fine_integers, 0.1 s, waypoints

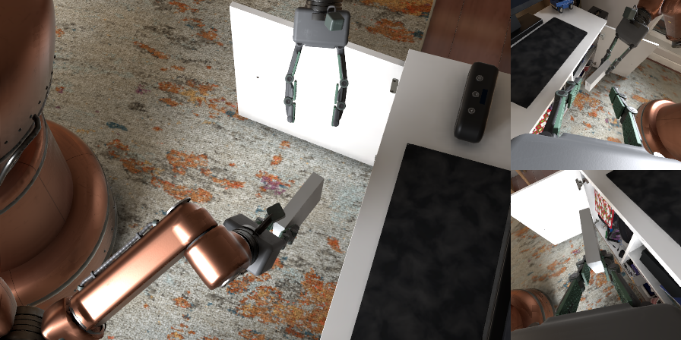R 707 9 519, 19 63 -76, 96 -29 0, 24. L 708 186 645, 15 -73 -67, -98 -21 0, 66. Camera 881 -548 1829, -17 44 -88, 95 32 -3
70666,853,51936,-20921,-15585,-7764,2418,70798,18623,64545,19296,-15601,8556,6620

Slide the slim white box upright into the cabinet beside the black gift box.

70416,1144,48923,-23158,-13743,-7963,1948,70696,21940,64482,21252,-14118,9072,6620
